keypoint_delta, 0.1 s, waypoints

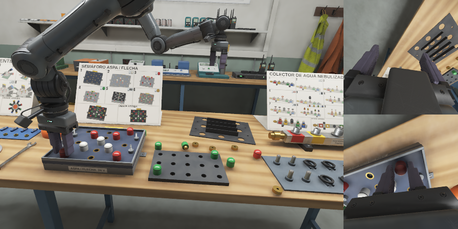R -326 337 499, 0 100 0, -98 0 21, 31. L 255 129 1056, 0 100 0, 31 0 -95, 94. Base. Camera 399, 2 38 93, 100 -4 0

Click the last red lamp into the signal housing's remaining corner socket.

R527462503500499500500500500 L500500500 B500500500
